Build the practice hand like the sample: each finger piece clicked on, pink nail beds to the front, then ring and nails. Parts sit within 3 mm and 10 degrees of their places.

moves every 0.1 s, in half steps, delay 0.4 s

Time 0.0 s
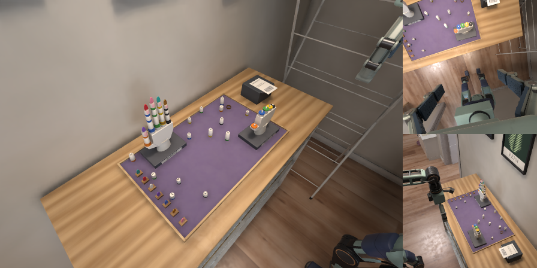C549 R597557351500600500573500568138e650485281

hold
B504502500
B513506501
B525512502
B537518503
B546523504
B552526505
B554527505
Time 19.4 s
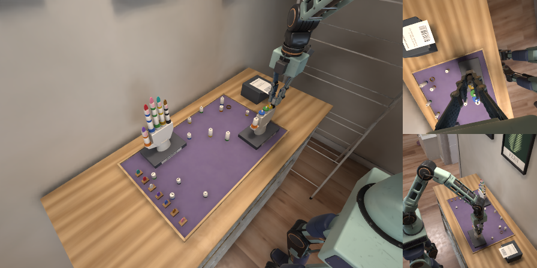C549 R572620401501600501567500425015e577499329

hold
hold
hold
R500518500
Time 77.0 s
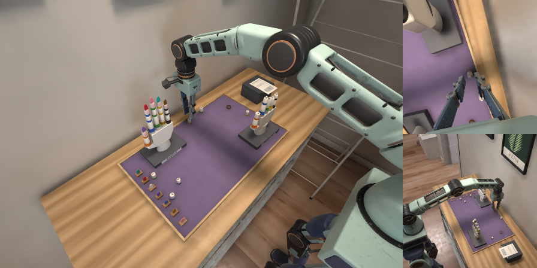C549 R489645412501600500433501575028e548549353

R500538500
R500532500
R500520500
R500510500
hold
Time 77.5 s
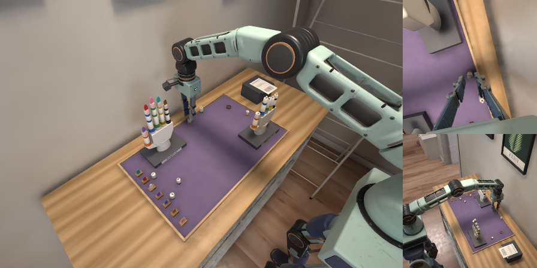C549 R489648412501600500433500575029e548551353

hold
R500500500501500502471
hold
R500500500500500500500
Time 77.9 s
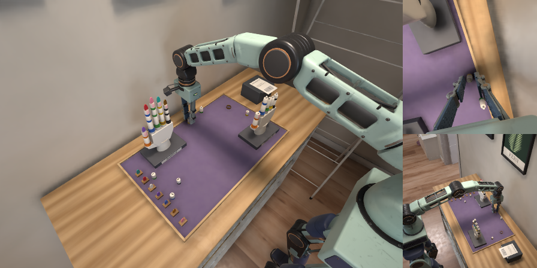C549 R489653412501600500433500575029e548554354

hold
hold
hold
R502498499
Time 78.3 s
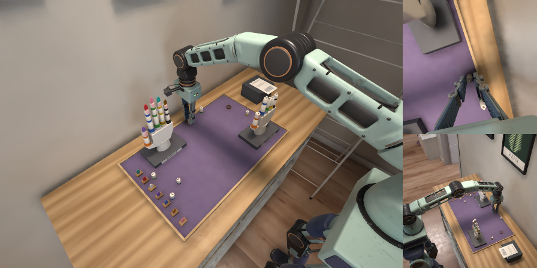C549 R489653412500600501433500575016e548553354

R508484497
R521468496
R545448493
R570438487e540400485
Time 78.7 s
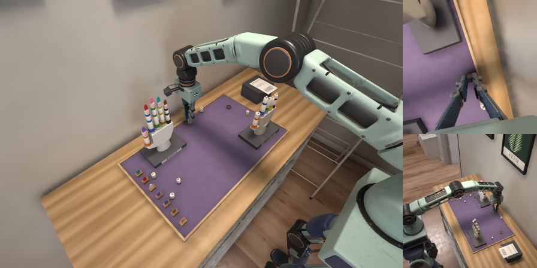C549 R489653412500600501433500575015e548553354

R583432486
R585434485
R585440485
R585438485
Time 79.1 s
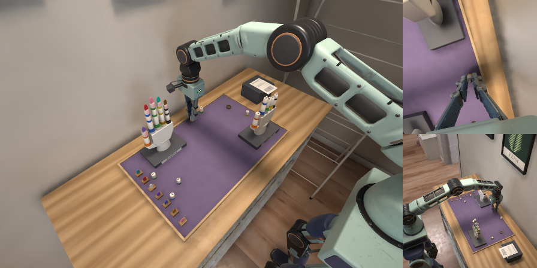C549 R494647411500600501433499575015e551543353

R584438483
R585438485
R585438485
R585438485
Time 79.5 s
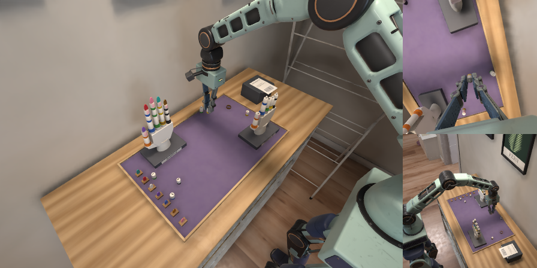C549 R512633407499600501434499575015e563521348

R585440485
R585440485
R588442485
R588444485
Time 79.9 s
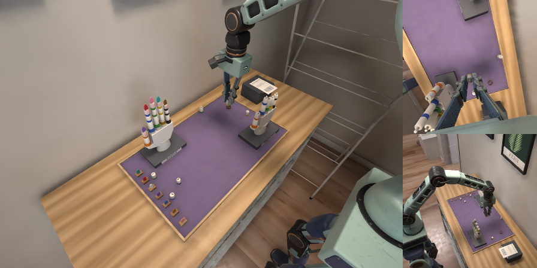C549 R531619404499600501434499575015e576507341

R588456485
R579474486
R554498492
R527514497
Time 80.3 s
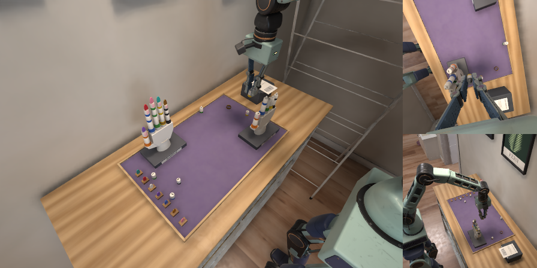C549 R550606400500600501434499575015e588496331

R507514500
hold
R502500499
hold
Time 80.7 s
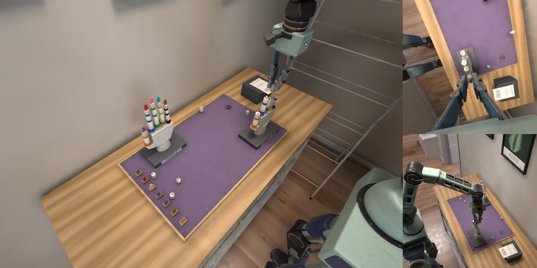C549 R567600397499600500434499575015e596492324

hold
hold
R498508501
R498516501
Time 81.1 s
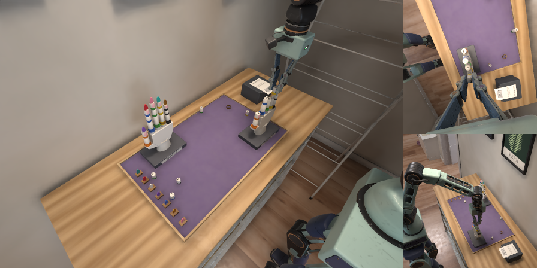C549 R568602397500600500434500575015e596492324

R498520501
R500518500
R500520500
R500522500
R500520500
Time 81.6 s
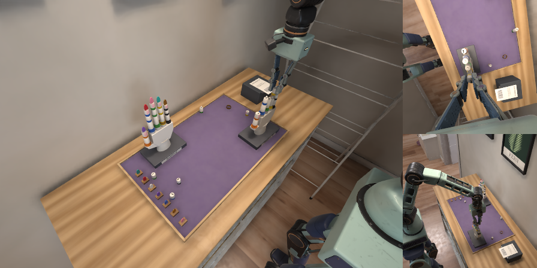C549 R567603397500600500434500575015e596492325

R500524500
R498526501
R498528501
hold
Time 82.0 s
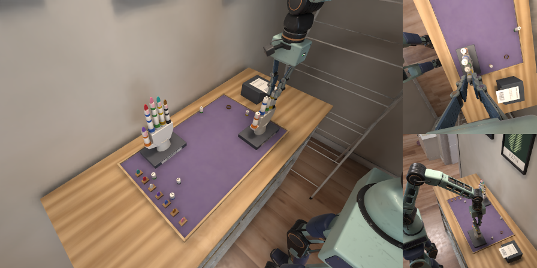C549 R568607397500600500434500575015e595493327

hold
R500518500
R500508500
R500502500
R498494501
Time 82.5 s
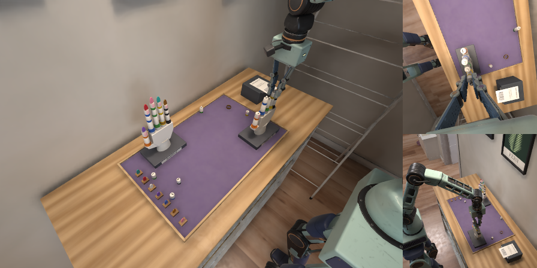C549 R568607397500600501434499575015e595493327

hold
hold
R500494500500500500513
hold
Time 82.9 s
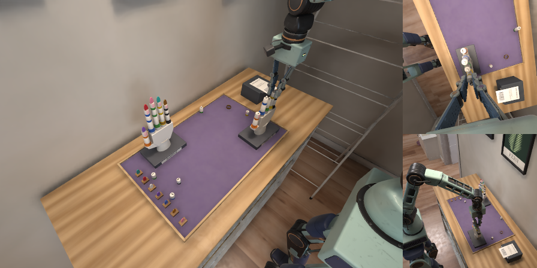C549 R568607397500600500434500575015e595493326

hold
R500500500
R500498500
R500482500
